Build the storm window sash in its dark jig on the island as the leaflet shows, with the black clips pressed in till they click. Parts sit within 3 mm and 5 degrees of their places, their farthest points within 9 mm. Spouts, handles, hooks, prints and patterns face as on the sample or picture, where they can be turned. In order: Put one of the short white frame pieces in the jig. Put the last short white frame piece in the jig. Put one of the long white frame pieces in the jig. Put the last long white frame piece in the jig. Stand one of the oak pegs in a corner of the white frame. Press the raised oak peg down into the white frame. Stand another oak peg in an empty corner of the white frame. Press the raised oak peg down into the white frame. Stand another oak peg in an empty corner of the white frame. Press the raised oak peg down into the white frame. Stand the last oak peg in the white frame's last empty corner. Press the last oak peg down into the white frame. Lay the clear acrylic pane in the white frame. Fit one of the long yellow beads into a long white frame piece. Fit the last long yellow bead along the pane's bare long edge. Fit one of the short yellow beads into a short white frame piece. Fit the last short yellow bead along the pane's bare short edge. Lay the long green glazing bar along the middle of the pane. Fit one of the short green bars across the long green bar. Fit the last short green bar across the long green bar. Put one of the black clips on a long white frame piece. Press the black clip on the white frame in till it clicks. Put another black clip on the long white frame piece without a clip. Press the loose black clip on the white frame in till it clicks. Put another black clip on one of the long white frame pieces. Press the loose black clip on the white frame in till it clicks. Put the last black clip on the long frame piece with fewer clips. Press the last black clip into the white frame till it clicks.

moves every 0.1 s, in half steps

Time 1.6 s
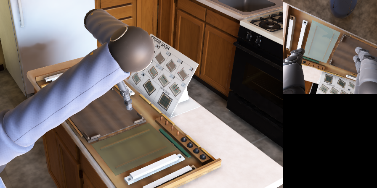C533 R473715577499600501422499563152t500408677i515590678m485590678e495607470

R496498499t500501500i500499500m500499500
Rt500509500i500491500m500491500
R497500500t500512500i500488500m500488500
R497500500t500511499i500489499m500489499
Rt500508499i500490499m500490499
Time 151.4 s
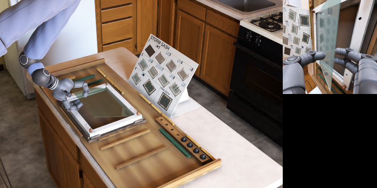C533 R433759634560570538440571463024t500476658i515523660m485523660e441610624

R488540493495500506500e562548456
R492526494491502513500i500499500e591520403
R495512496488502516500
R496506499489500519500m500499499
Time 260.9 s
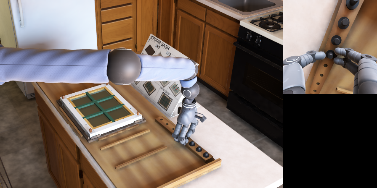C533 R555777587500600501439501421023t500476659i515522660m485522660e486644514

hold
Ri500495500m500495500
Rt500499500i500499500m500499500
Rt500501499i500498499m500498499
Rt500504497i500496498m500496498
Rt500506497i500496498m500496498
hold
Ri500495498m500495498
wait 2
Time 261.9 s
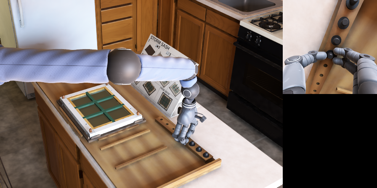C533 R555777587500600501439501421017t500479658i515519660m485519660e486644514

R496488499
R494474501
R488450503
R475434511
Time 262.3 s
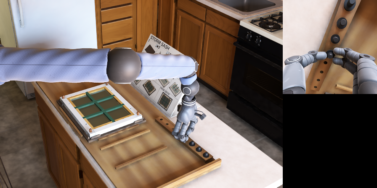C533 R555772587500600501439501421017t500479659i515519660m485519660e486641512

R445444524
R417466536
R405486542e498490493
R401496544
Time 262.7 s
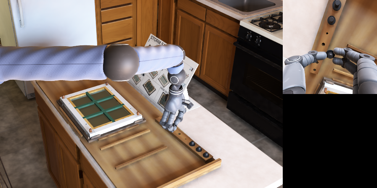C533 R539764594501600501439501421017t500479659i515519660m485519660e484636508

R400498546
R398498544
R398496544
R398496544e503500517
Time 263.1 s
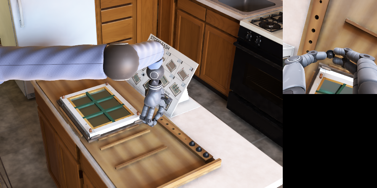C533 R517764604501600500439501421017t500479659i515519660m485519660e484636508

R399498547e504500525
R399498547e505504524
R400498546e506506526
R401498544e505506534
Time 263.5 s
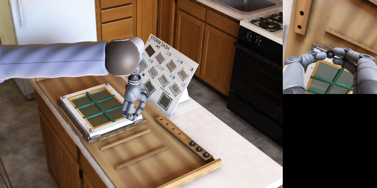C533 R494764614501600501439501421017t500479659i515519660m485519660e485635515

R399498543e505508541
R398496544e504504545
R398498544
R398498544
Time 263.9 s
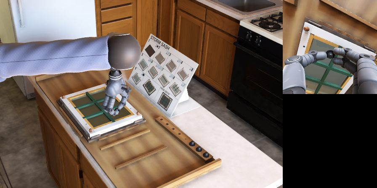C533 R472764624501600501438501421017t500479659i515519660m485519660e486636526

R401498544
R401496544e500504564
R401498544e497504572
R398498544e494508575
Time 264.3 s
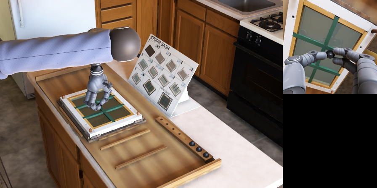C533 R450764633500600500438501421017t500479659i515519660m485519660e486636541

R398498544e493510574
R400496546e490510577
R400498546e488512581
R401498544e483512584
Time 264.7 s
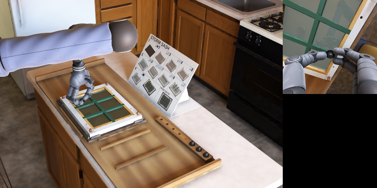C533 R428764643500600500438500421017t500479659i515519660m485519660e483638561

R411504537e482514576
R429508530
R457514518
R484518508
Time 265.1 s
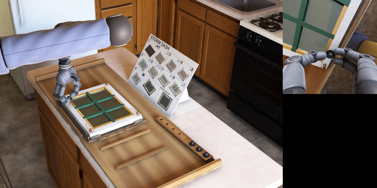C533 R413766650500600500438500421017t500479659i515519660m485519660e479641576

R497512500
hold
hold
hold
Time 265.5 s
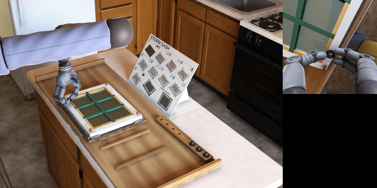C533 R413768650500600500438500421017t500479659i515519660m485519660e479642576

R496498502
hold
hold
hold
R497504500501500498500
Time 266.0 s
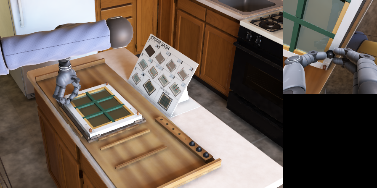C533 R413768650500600500439500421017t500479659i515519660m485519660e479642576

R497512500
R497514500
R497512500
R497506500
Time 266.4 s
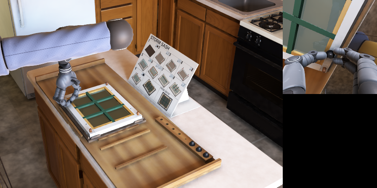C533 R413771650500600501439501421017t500479659i515519660m485519660e479645576

hold
hold
Rt500505498i500496499m500496499
R496498502t500502499i500499499m500499499
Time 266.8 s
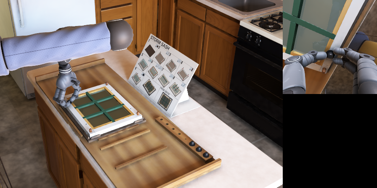C533 R413772650500600501438501421017t500479659i515519660m485519660e479645576

Rt500499500i500501500m500501500
R497498500t500497500i500502500m500502500
Rt500496500i500503500m500503500
Ri500503500m500503500
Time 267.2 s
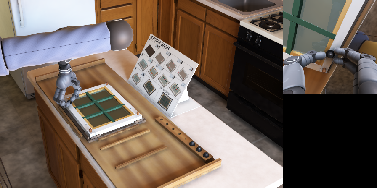C533 R413772650500600501438501421021t500477659i515520660m485520660e479645577

Rt500499500
hold
R497496500
R497488500
R496480499
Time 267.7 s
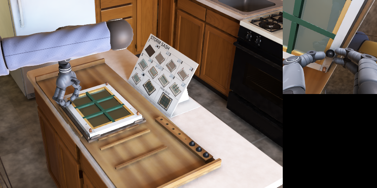C533 R413771650500600501438501421024t500476659i515522660m485522660e479644576

R488474489
R479472477
R472482467
R466494462e505496489
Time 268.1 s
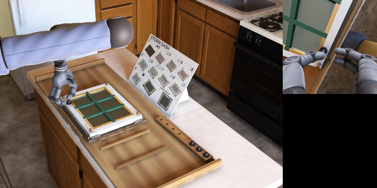C533 R408766644500600501438501421024t500476659i515522660m485522660e480642574

R471508469
R481516481
R489522492
R494520498
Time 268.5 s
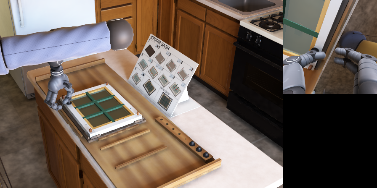C533 R405770640500600501438501421023t500477658i515522660m485522660e480644575

R497518500
R500524500
R498528499
R498530499t500497504
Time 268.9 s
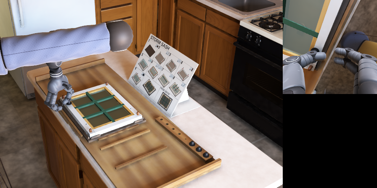C533 R405771640502600504439505421021t500478655i515522660m485522660e480645575

R498530499
Rt500496506
Rt500495507
Rt500494507
R497526498t500493508
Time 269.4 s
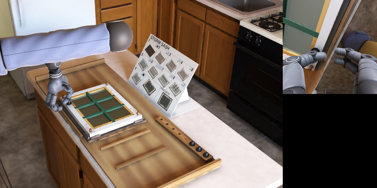C533 R405771641503600505439506421021t500479655i515522660m485522660e480646575

R497518498
R500506497t500493508
R514486495t500493507
R532470486t500493505
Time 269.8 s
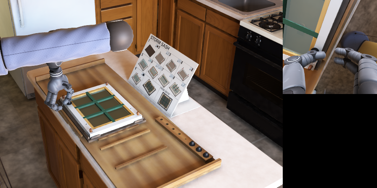C533 R406770640502600503439504421025t500475662i515522660m485522660e480644573

R561474475
R583488464t500502497
R592498459t500505495e520490398
R594502460e516490400
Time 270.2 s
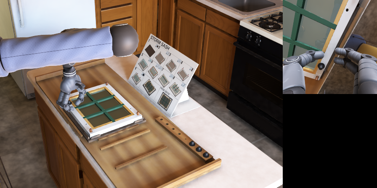C533 R424767633500600501439501421026t500473661i515522660m485522660e485641554

R593502461e512496402
R594502463e507500409
R594502463e504502414
R594502463e501500417
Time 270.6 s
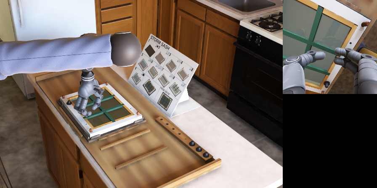C533 R443767625500600501439501421024t500476659i515522660m485522660e487640534

R593502461e500498423
R593502461e498500429
R594502463e496500435
R593502461e495502439
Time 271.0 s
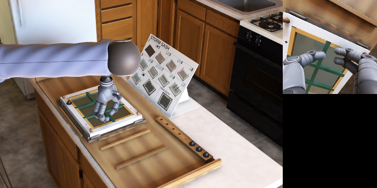C533 R467769615500600501439501421024t500476659i515522660m485522660e486639518

R593500461e495504446
R596502461e494502454
R594502463e494502464
R593500461e494504464
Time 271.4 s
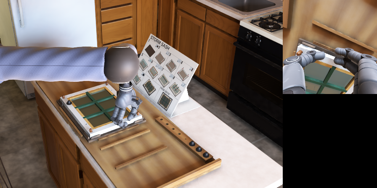C533 R490770607500600501439501421024t500476659i515522660m485522660e485639508

R593500461e495504469
R594502460e496504482
R594502463
R594500463
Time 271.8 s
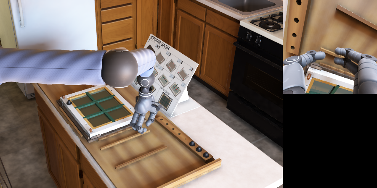C533 R511771598500600501439501421024t500476659i515522660m485522660e484639502

R594498463
R593500461498500499500
R593500461e503504512
R594502463e504502518
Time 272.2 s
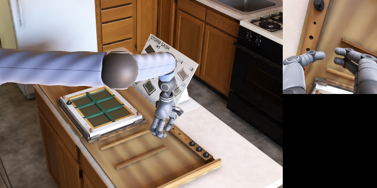C533 R533771589499600501439500421024t500476659i515522660m485522660e484640502

R594502463
R590500462
R579500466
R567500472
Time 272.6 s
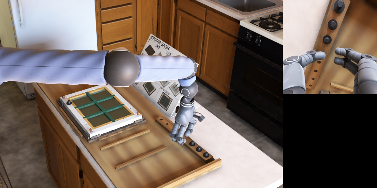C533 R554772581499600501439500421024t500476659i515522660m485522660e485641507

R546498481
R524496491
R508496496
hold
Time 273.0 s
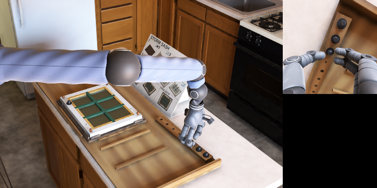C533 R562772578500600501439500421024t500476659i515522660m485522660e485642510

R497496500
hold
hold
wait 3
R496506499
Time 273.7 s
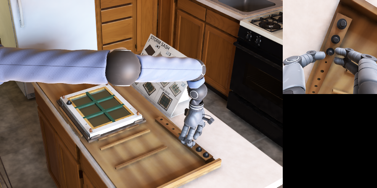C533 R562772578500600501439501421024t500476659i515522660m485522660e485642510

R496516499
R497520500
R499516502
R497508500
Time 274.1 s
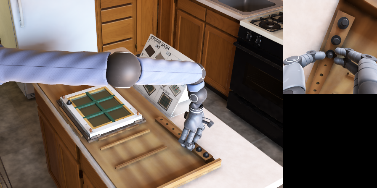C533 R562777578500600500439501421024t500476659i515522660m485522660e486645511

hold
hold
Rt500503500i500496500m500496500
Rt500504500i500495500
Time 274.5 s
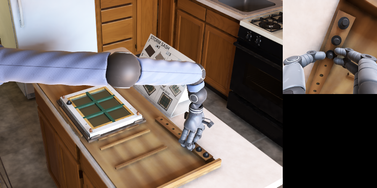C533 R562777578500600501439501421023t500476658i515522660m485521660e486645511

Rm500495500
Rt500504500i500495500m500496500
Rt500499500i500500501m500500501
Rt500501499i500499499m500499499
Rt500503497i500497498m500497498
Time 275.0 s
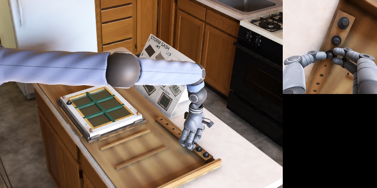C533 R562777578500600501439501421017t500478658i515518660m485518660e486645511

Rt500505497i500496498m500496498
Rt500505498
Rt500506498
Rm500495499
Ri500495499
hold
R496498499
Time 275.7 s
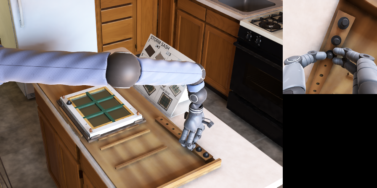C533 R562777578500600501439501421017t500479658i515518660m485518660e486645511

R496488499
R494474501
R490450507
R481434519e497466500
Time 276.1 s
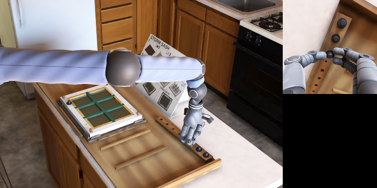C533 R561770579501600501439501421017t500479658i515518661m485518660e485642509

R456444543
R437466566
R429486577
R428496578
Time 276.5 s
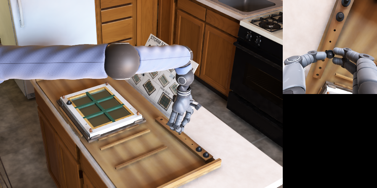C533 R548764593501600500439501421017t500479658i515518661m485518660e485637511

R425498579
R424496580502500501500e504500538
R423496578
R423496578
